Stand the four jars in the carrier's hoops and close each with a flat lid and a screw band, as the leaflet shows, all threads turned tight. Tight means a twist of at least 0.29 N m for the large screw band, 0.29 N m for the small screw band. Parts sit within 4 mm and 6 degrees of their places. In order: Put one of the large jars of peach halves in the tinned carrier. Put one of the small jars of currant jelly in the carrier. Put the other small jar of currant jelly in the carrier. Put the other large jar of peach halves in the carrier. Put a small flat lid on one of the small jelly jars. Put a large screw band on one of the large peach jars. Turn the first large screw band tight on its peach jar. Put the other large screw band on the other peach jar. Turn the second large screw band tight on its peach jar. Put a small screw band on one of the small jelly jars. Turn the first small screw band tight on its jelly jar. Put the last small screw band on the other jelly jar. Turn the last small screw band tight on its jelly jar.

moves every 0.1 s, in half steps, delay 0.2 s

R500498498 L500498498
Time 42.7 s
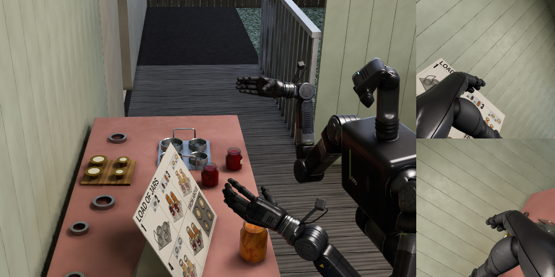C526 R540673721431484430429497570096t515488623i521606624m504606625r487607622l472604602e597754704 L524686563461486591582540541096t515512623i521394624m504394625r487393622l472396602e617753502

hold
Li501500500r500511501l500502501
Li502500500m501500500r500542494l502524507
Li502500500m502500500r502563467l506554496
Lr503550448l507561468
Lr502523457l505538455
Ll501511465
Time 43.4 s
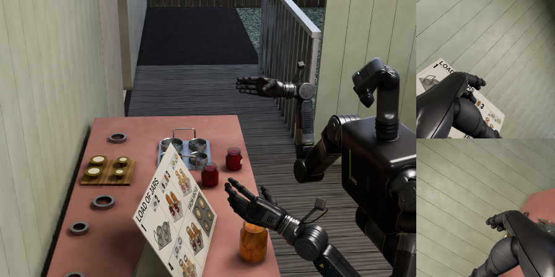C526 R540673721431484430429497570096t515488623i521606624m504606625r487607622l472604602e597754704 L524686563462486591582540541096t515512623i523395624m505394625r488438613l474424609e617753502

Ll500500486
Lr500500498l501500497
Lr500500498l501500498
Ri501500500r500489501l500498501 Lr500500498
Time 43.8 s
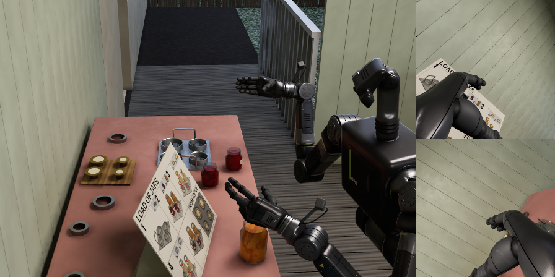C526 R540673721431484430429497570096t515488623i521606624m504606625r487607622l472604602e597754704 L524686563462486591582540541096t515512623i523394624m506394625r490461570l478462563e617753502

Ri502500500m501500500r500458494l502476507 Lr500500498
Ri502500500m502500500r502437467l506446496 Ll500500499
Rm502500500r503450448l507439468
Rl505462455 Lr500499499l500499499
Rl501489465
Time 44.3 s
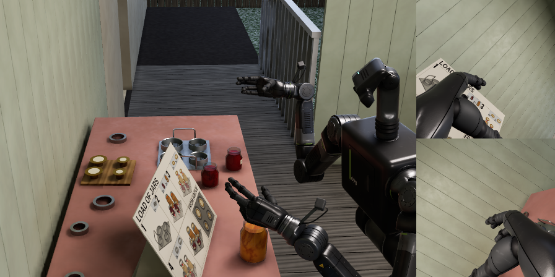C526 R540673721431484430429497570096t515488623i523605624m505606625r488562613l474576609e597754704 L524686563462486591582540541096t515512623i523394624m506394625r490461568l479462561e617753502

Rl500500486 Lr500499499
Rr500500495l501500495
R502494498l501501497 L502496498
R502484498r500501497l500501497e510488503 L502486498e502488502
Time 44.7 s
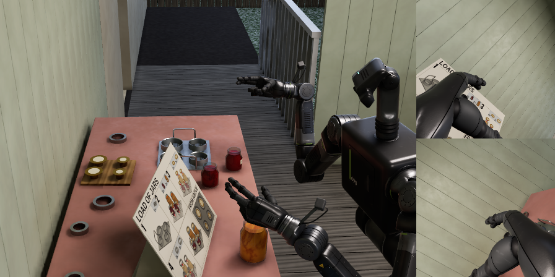C526 R540673721431484430429497570096t515488623i523606624m506606625r490540571l478538563e597754704 L524686563462486591582540541096t515512623i523394624m506394625r490460567l479461560e617753502

R504470498l500501499e518474502 L504470498e504472504
R504460498500500502500e520462500 L504458498500500502500e508454501
R504452498e518456502 L502452498e506448501
R502444498e515450508 L500446498e500448504
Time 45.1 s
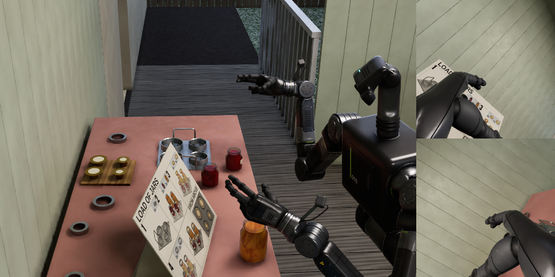C526 R540670721431484430429496570096t515488623i523606624m506606625r490540566l479539560e599751705 L524683563462486591582540541096t515512623i523394624m506394625r490460566l479461560e617750503

R500444498e513448511 L500446498e500450504
R498452498e513452505 L500452498e504450502
R498456496e512456501 L500458498e508450499
R500456496e510456499 L500458496e506450499
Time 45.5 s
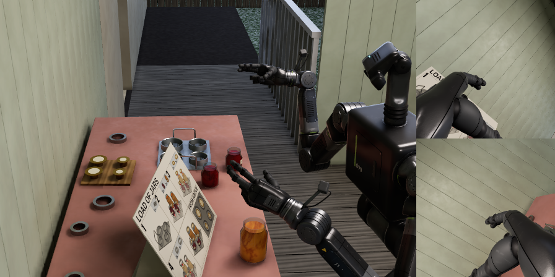C526 R541660721431483430429496570096t515488623i523606624m506606625r490541566l479539560e602741706 L525672563462486591582541541096t515512623i523394624m506394625r490460566l479461560e618739503

R500454496e508456501 L498456496e504450500
R500458498e508456499 L498458496e506452499
R498458498e508456499 L498460498e506452499
R498456498e508456501 L500458498e506452499
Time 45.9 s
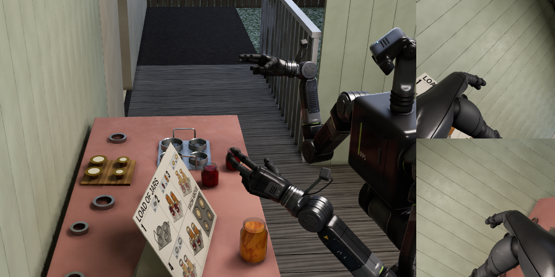C526 R541650721431483430429496570096t515488623i523606624m506606625r490541566l479539560e604732707 L525663563462486591582541541096t515512623i523394624m506394625r490460566l479461560e619729503

R498454496e508454503 L500456498e504452500
R500456496e508456501 L498458496e504454500
R498458496e506456501 L498460496e504454500
R498458496e506456501 L498460496e504454500
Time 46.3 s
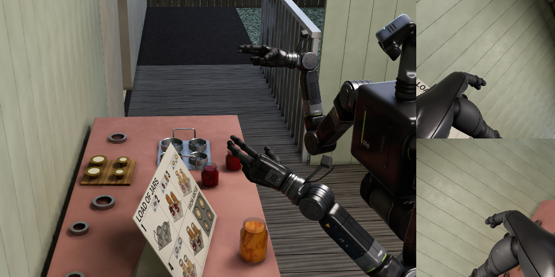C526 R540642721431483430429496570096t515488623i523606624m506606625r490541566l479539560e606723707 L525655563462486591582541541096t515512623i523394624m506394625r490460566l479461560e620719503

R498458496500500498500e508458501 L498460496e504456500
R500456498e508456501 L498460496e502456500
R500458498e508456501 L500460498500500498500e504456500
R498464496e509462495 L500466498e508456497
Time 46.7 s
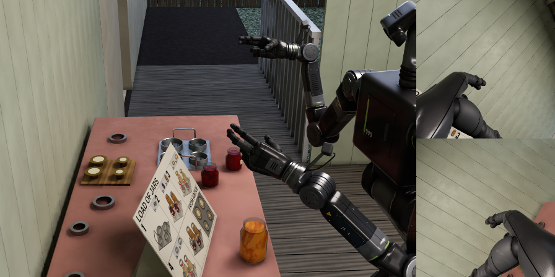C526 R540634721431483430429496570096t515488623i523606624m506606625r490541566l479539560e607714707 L525646563462486591582541541096t515512623i523394624m506394625r490460566l479461560e620710503

R498476496e511472493 L500476498e508464497
R500486496e510484497
hold
L500498496
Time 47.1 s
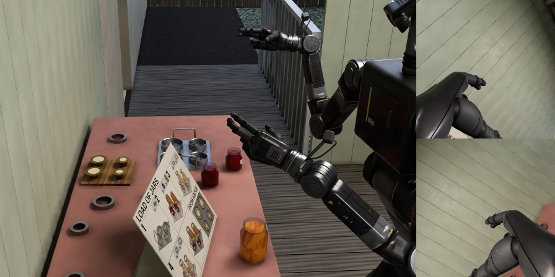C526 R540627721431484430429497570096t515488623i523606624m506606625r490541566l479539560e609706706 L524639563462486591582540541096t515512623i523394624m506394625r490460566l479461560e621701503

hold
hold
hold
E499504
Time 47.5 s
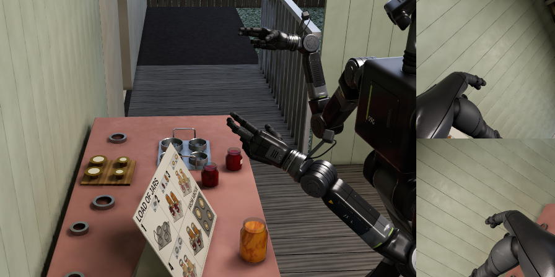C526 R540626721431484430429497570096t515488623i523606624m506606625r490541566l479539560e610706706 L524639563462486591582540541096t515512623i523394624m506394625r490460566l479461560e621700502

E495519
E490535
E489540
hold
hold
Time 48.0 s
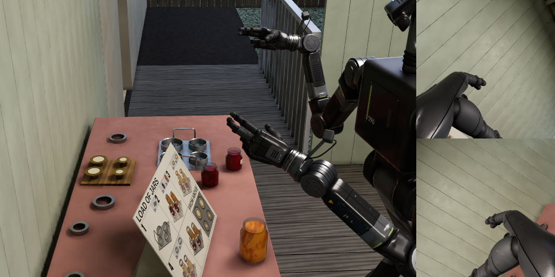C526 R540626721431484430429497570096t515488623i523606624m506606625r490541566l479539560e610706706 L524639563462486591582540541096t515512623i523394624m506394625r490460566l479461560e621700502

hold
hold
hold
hold
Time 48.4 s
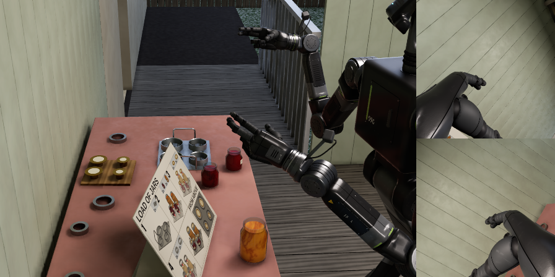C526 R540626721431484430429497570096t515488623i523606624m506606625r490541566l479539560e610706706 L524639563462486591582540541096t515512623i523394624m506394625r490460566l479461560e621700502

hold
R495504483506496501500t500504501i500493501m500496500 L514484496493500497500
R491512465513492504500t500509501i500492501m500491500 L527466494487500494500
R487522443521488507500t500510501i501493501m500490500 L547446489476500490500
R485528427526484508500i501496500m500495500 L560434485470498488500
R485536415530482510500t500503501i500498500 L572426481466498487500
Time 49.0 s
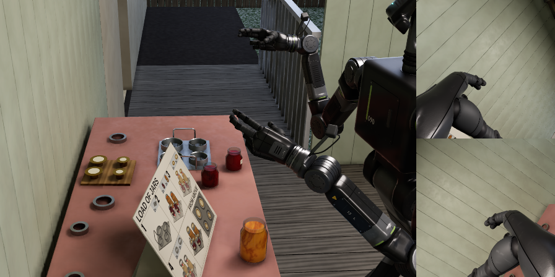C526 R539628718433486427427493568093t515492624i523599625m506602625r490541566l479539560e610706705 L527636562461491592583540539096t515512623i523394624m506394625r490460566l479461560e621700502

R484540411532482511500t500510501i499494500m500495500r500500498l500500498 L580426479464500487500
R486544407534484511500t499500500i499500500m500499500r500500499l500500499 L587426474462500488500
R487546405534484511500t500498499i500501500 L590432470462502488500
R489548407532484511500r500500501l500500501 L594440465460502490500
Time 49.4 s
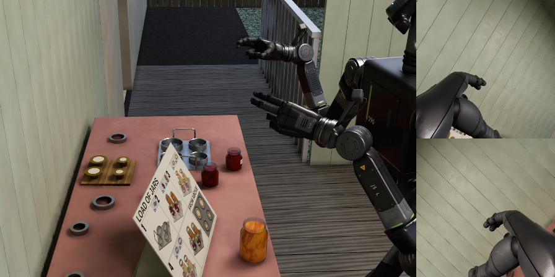C526 R536636702443497418421475556079t515500625i523594626m506596625r490541566l479539560e610711697 L541623559461516591586541530096t515512623i523394624m506394625r490460566l479461560e620686489

R489548407532482513500 L595450459460504492500
R489548407532482513500 L591466449461504494500
R490548408532484511500e508514460 L586480442461506496500e567454475
R490550408534484511500e508514462 L577500433459508498500e555488489
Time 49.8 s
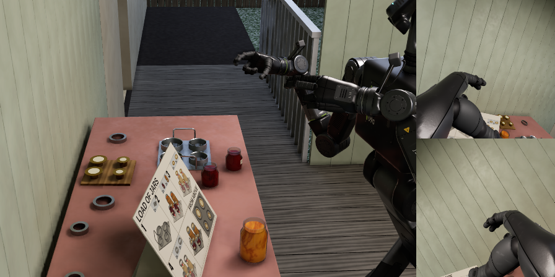C526 R534648680453515413418455536081t515499624i523595626m506596625r490540566l479539560e613716686 L563612550464546581590541517096t515512623i523394624m506394625r490460566l479461560e633659473

R490550408534484513500e509510468 L562520428460508500500e535518501
R492552408534484511500e515508479 L541542423462508500500
R492550410532484511500e525502506 L522558422462510502500
R493550414532484511500e521498515 L504570424460510502500
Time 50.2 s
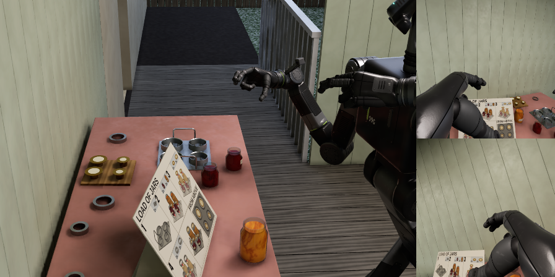C526 R533657663460530413420443517082t515499624i523595626m506596625r490540566l479539560e615718680 L577613538466565568590543503096t515512623i523394624m506394625r490460566l479461560e640659472

R493550416532484511500 L489578427460510502500
R493548416532484511500 L471582432460510502500
R495548416532482511500 L462584435460508502500
R495548418532482511500 L452584441460508502500
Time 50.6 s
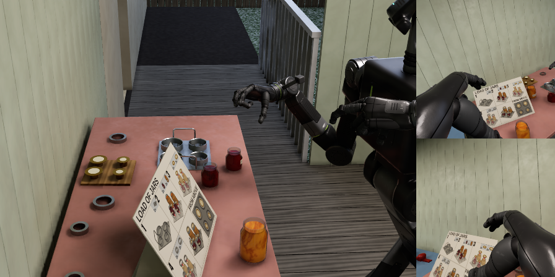C526 R532669644467547418424435494082t515498624i523595626m506596625r490540566l479539560e618719681 L580627521469581550589543486096t515512623i523394624m506394625r490460566l479461560e640670475

R496548422532482511500e480500491 L447584446460508502500
R496546424532482511500e474500488 L440580453460506502500
R496544424532482511500 L437576457460506502500
R497544426532482511500 L433574460458506501500
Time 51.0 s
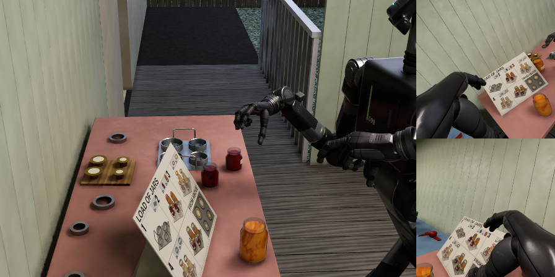C526 R531679627473562427432433469082t515498624i523595626m506596625r490540566l479539560e615719680 L571645508470591527587538468096t515512623i523394624m506394625r490460566l479461560e641678479

R497542430530482511500 L432570464460504500500
R499540431530480512500 L435562470462504500500
R500538433530480511500e457494482 L441552475468502501500
R500538435530478511500e456494478 L455538483474502500500
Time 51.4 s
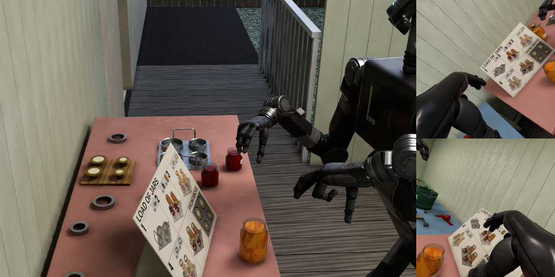C526 R531690611476576439443438446082t515498624i523595626m506596625r490540566l479539560e609718678 L558661498470595502585527455096t515512623i523394624m506394625r490460566l479461560e641679480

R500538437530478510500 L468524491482502501500
R501536441528478510500 L483510497
R499532443528478512500
R500530447528476512500
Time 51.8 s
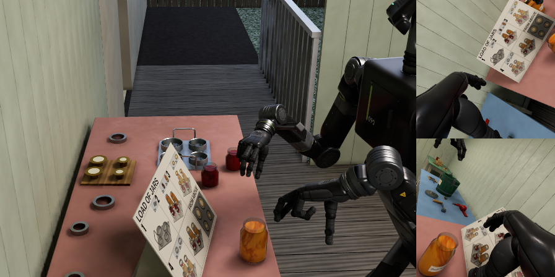C526 R531698598478586454458449425082t515498624i523595626m506596625r490540566l479539560e599717674 L548670493471594485584517449096t515512623i523394624m506394625r490460566l479461560e638679479

R502530447526476512500
R502530451526476512500
R501526455526476512500
R501522457524474512500e451476481
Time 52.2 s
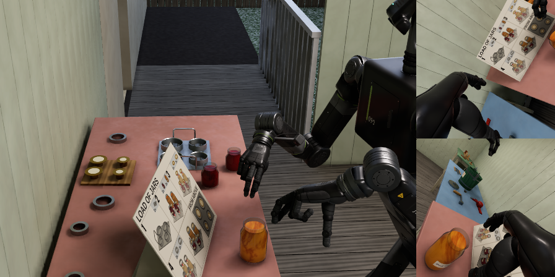C526 R531706587477592468475463411082t515498624i523595626m506596625r490540566l479539560e589714670 L547671492470594484584518449096t515512623i523394624m506394625r490460566l479461560e638679480

R502520461522474513500e446470490
R501518469520474511500e452470491
R501514478518478509500
R502508486513482508500
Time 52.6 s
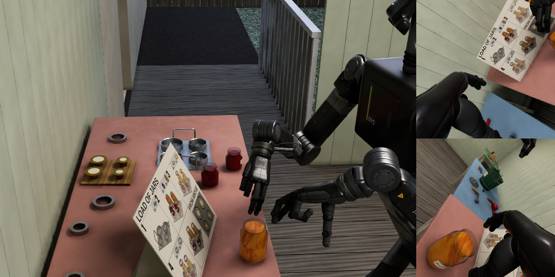C526 R531711578473594481495479402082t515498624i523595626m506596625r490540566l479539560e579709666 L547671492470594484584518449096t515512623i523394624m506394625r490460566l479461560e638679480

R501504492509488505500
R501498496
R502498500500498502500
hold
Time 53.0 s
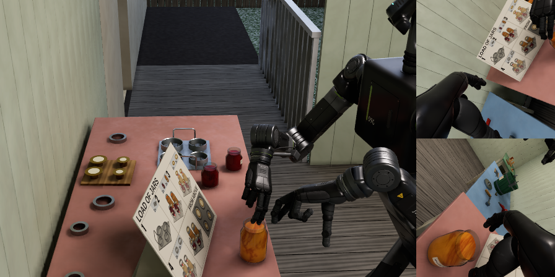C526 R531714574470595487509489401082t515498624i523595626m506596625r490540566l479539560e574705664 L547671492470594484584518449096t515512623i523394624m506394625r490460566l479461560e638679480

hold
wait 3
R503496504 L503496504
hold
hold
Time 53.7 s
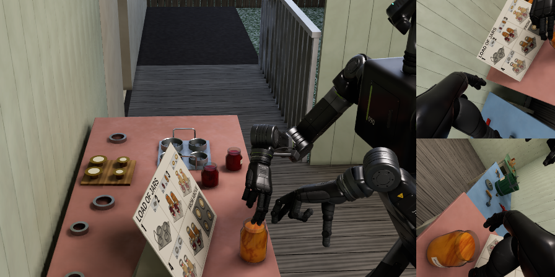C526 R531714574470594487510490401082t515498624i523595626m506596625r490540566l479539560e573705663 L547671492470594484584518449096t515512623i523394624m506394625r490460566l479461560e638679480

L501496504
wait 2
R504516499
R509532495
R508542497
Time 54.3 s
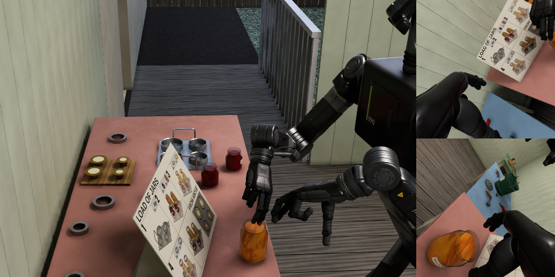C526 R531714574470594487510490401082t515498624i523595626m506596625r490540566l479539560e573705664 L547670493470594484584518449096t515512623i523394624m506394625r490460566l479461560e638679480

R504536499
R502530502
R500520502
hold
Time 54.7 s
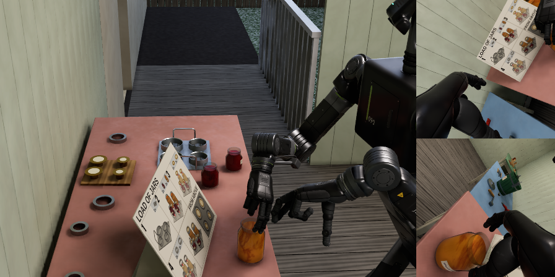C526 R532721573470594487510490401082t515498624i523595626m506596625r490540566l479539560e577707664 L547670493470594484584518449096t515512623i523394624m506394625r490460566l479461560e638679480

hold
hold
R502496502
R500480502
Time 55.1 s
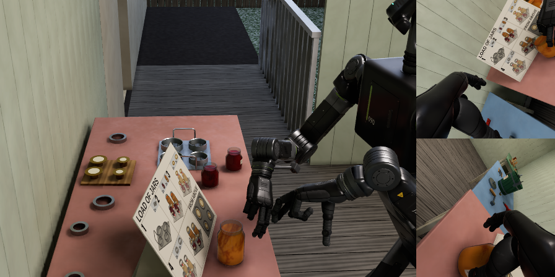C526 R532724573470594487510490401082t515498624i523595626m506596625r490540566l479539560e578708665 L547670493470594484584518449096t515512623i523394624m506394625r490460566l479461560e638679480

R496464503
R476454500496496499500
R455456497495490497500
R436464492497484496500e439452487
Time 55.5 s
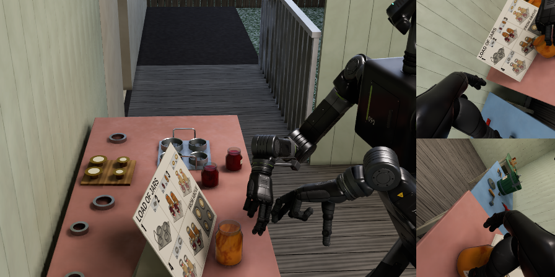C526 R531721573470594487510490401082t515498624i523595626m506596625r490540566l479539560e576707664 L547670493470594484584518449096t515512623i523394624m506394625r490460566l479461560e638679480

R429470489500482498500e433442484
R440482491502486502500e449452484
R458490492503492504500e466464487
R481496497e483480495
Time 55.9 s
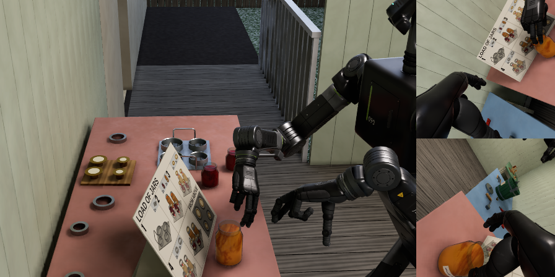C526 R520714571473595483519488403082t515498624i523595626m506596625r490540566l479539560e565698662 L547670493470594484584518449096t515512623i523394624m506394625r490460566l479461560e638679480

hold
hold
hold
R500498502
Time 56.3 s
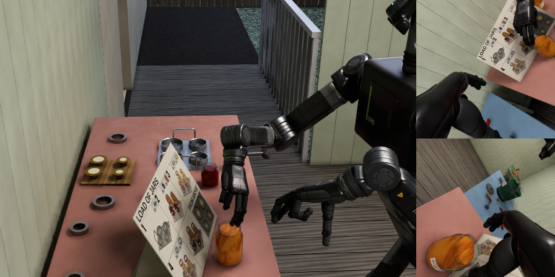C526 R514712569472595483523490403082t515498624i523595626m506596625r490540566l479539560e561693660 L547670493470594484584518449096t515512623i523394624m506394625r490460566l479461560e638679480

R500508502
R500528502
R501542504
R501544504
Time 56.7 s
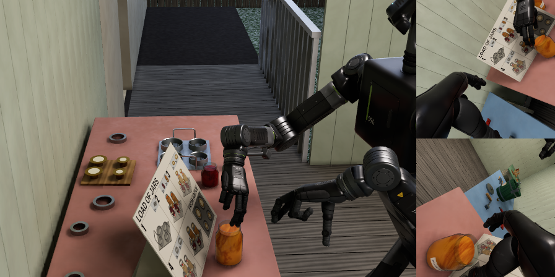C526 R514713569472595483523489403082t515498624i523595626m506596625r490540566l479539560e561694660 L547670493470594484584518449096t515512623i523394624m506394625r490460566l479461560e638679480

R500536502
R500528502
R500514502
hold
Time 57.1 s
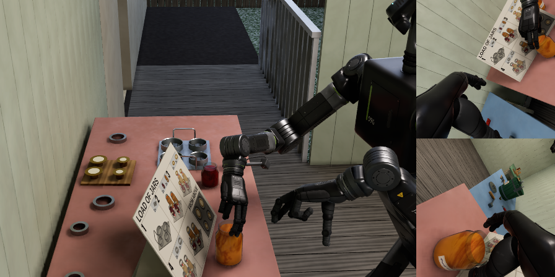C526 R514722570472595483523490403082t515498624i523595626m506596625r490540566l479539560e563696661 L547670493470594484584518449096t515512623i523394624m506394625r490460566l479461560e638679480

R503500504
hold
hold
Rt500504500i500498500m500497500
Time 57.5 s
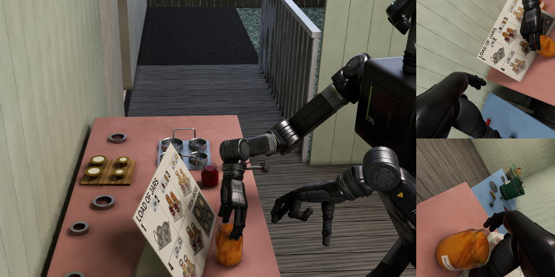C526 R514724570472595483523489403082t515498624i523595626m506596625r490540566l479539560e564697661 L547670493470594484584518449096t515512623i523394624m506394625r490460566l479461560e638679480

Rt500510500i500492500m500492500
Rt500513500i500489500m500488500
Rt500513500i500489500m500488500
Rt500501500i500489500m500488500
Rt500507500i500498500m500498499
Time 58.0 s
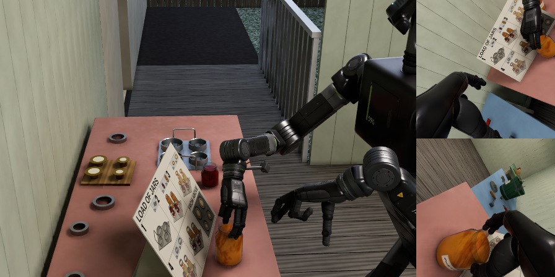C526 R514724570472595483523490403061t515508624i523585626m506585625r490540566l479539560e564697661 L547670493470594484584518449096t515512623i523394624m506394625r490460566l479461560e638679480

Rt501525497i499491499m500491498r500500497l500500498
Rt503542491i499485498m500485496l501500497
R502494502t504544488i499481497m500481495r500500497
R502484500t504545487i498477496m500478494r500500497l501501497
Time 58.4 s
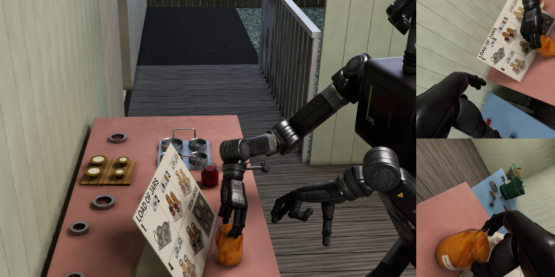C526 R514724570472595483523490403059t515510624i523584625m506584625r490540565l479539559e564697661 L547670493470594484584518449096t515512623i523394624m506394625r490460566l479461560e638679480

R504472501
R507460507r500500497l500500498
R515454518r500500497l500500498
R532446534t503543488i498478497l500500498
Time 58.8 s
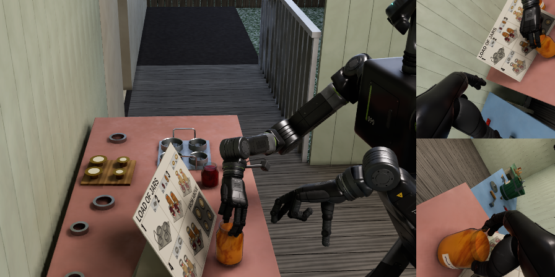C526 R514722570472595484523490403057t516511624i524584625m506583625r490540561l479540555e564697661 L547670493470594484584518449096t515512623i523394624m506394625r490460566l479461560e638679480

R546442549t503542489m499479495r500501497l500501498
R556440562500498500500t503540489i498479497m499480495l500501498
R561438567500496500500t503539490i498480497m500481495
R563434569500494500500t502538491m500482496r499501499l500501499
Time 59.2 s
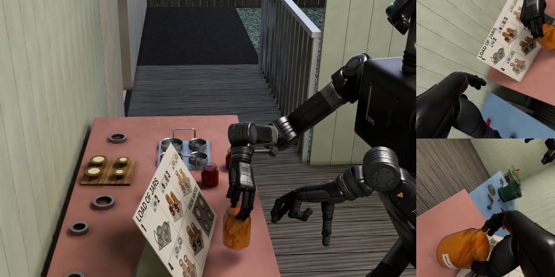C526 R521712577472594483523489403057t516511625i524584625m506583625r491541558l479541553e564696667 L547670493470594484584518449096t515512623i523394624m506394625r490460566l479461560e638679480

R561434569500494498500i499481498l500501499
R557438564500494498500
R549446555t501537491r500501499
R539458541
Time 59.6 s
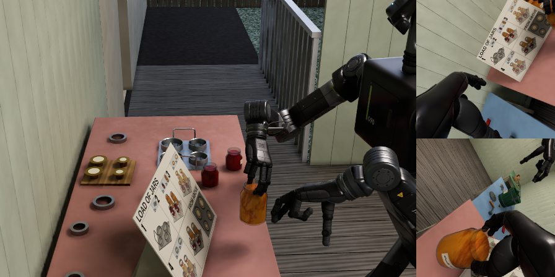C526 R533700591472594482526489404058t516511625i524584625m506583625r490542557l478542551e566695680 L547670493470594484584518449096t515512623i523394624m506394625r490460566l479461560e638679480

R527470530r500501499
R515482516t501538491
R505490507
hold
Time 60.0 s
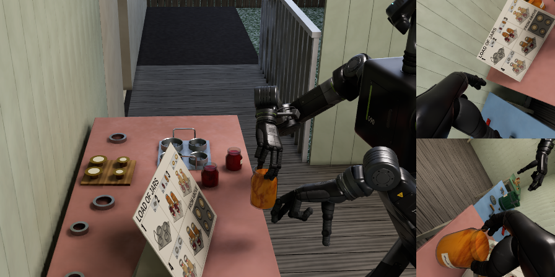C526 R540693598473594481527489404058t516511625i524584626m506583625r490543556l478542551e567693688 L547670493470594484584518449096t515512623i523394624m506394625r490460566l479461560e638679480

hold
B501498500
B503494499
B505488497
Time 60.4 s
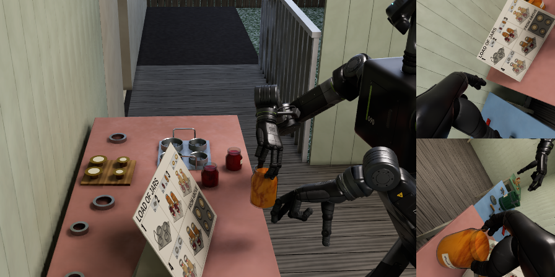C526 R540693598473595482527489404058t516511625i524584626m506583625r490543556l478542551e567693688 L547670493470594484584518449096t515512623i523394624m506394625r490460566l479461560e638679480

B508480496
R499496508500500500500 B511473495
B513467494
B515462493
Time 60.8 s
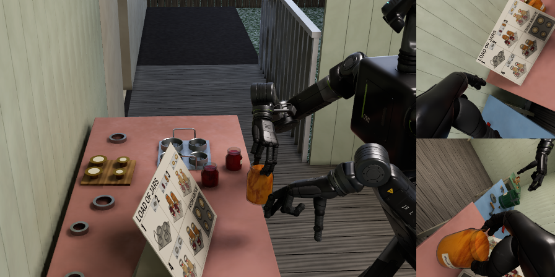C526 R536693604473595482527490404058t516511625i524584626m506583625r490543556l478542551e565693693 L543670499470594484584518448096t515512623i523394624m506394625r490460566l479461560e634679484

R500494502 B518457492
B520451491
B521447490
B523443489
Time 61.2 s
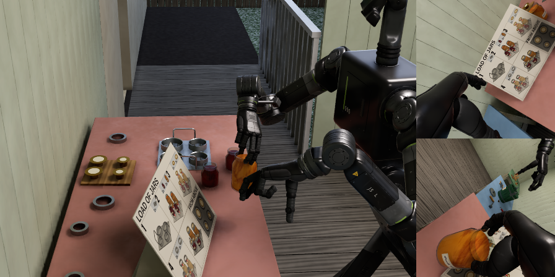C526 R525693623472595483524490404058t516511625i524584626m506583625r490543556l478542551e556693709 L529670517470594485582518446096t515512623i523394624m506394625r490460566l479461560e621679499

B524441488
B525437488
B526436488
B527434487
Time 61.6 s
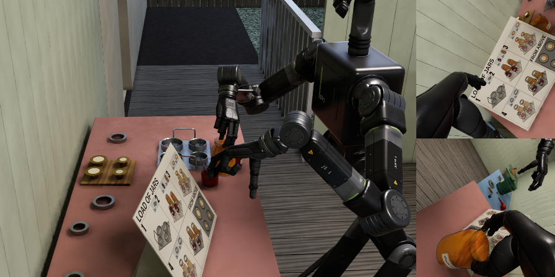C526 R510693650472595484521490403058t516511625i524584626m506583625r490543556l478542551e545693734 L510670544469594486580518443096t515512623i523394624m506394625r490460566l479461560e602679521

B527434487
B526434488
B526435488
Rt500538490i497480497 B526437488
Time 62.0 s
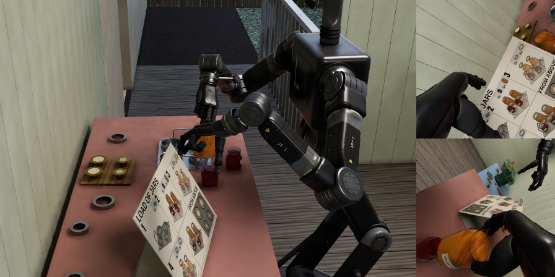C526 R494693680471595485517490402058t516511625i524584626m506583625r490543556l478542551e532693763 L490670574469594487578518440096t515512623i523394624m506394625r490460566l479461560e581679548

B524440488
B523442489
B522445490
Rt502539490m501481495 B520451491
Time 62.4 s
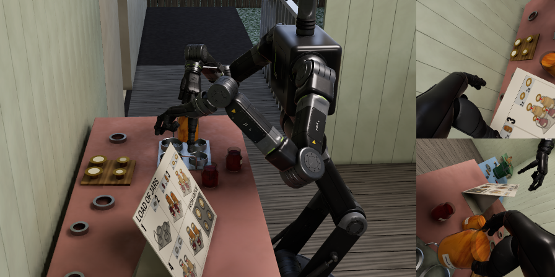C526 R479693713471595486513490401058t515511624i523584625m506583625r490543556l478542551e518693798 L470670608468594488576518437096t515512623i523394624m506394625r490460566l479461560e558679581

B518455491
B516461492
B514466493
B511473495
